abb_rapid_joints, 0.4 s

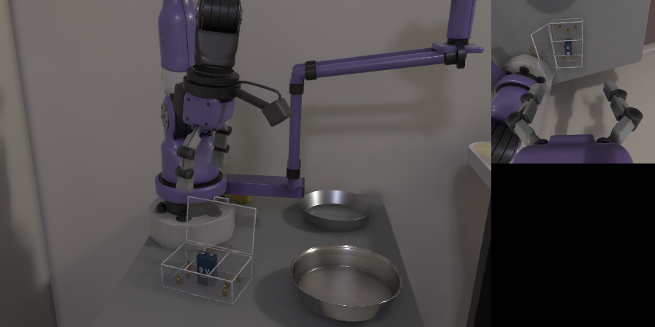R joints -30 -16 126 20 75 -63, 173 57 169, -4 -13 -99, 96 -28 -1, 82. Camera 773 186 414, -93 -11 -35, -12 99 0
MoveAbsJ [-30.0,-16.2,126.1,20.4,75.1,-63.5], vmax, fine, tool0;
g_MoveTo 82.0;

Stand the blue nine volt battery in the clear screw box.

Stop;
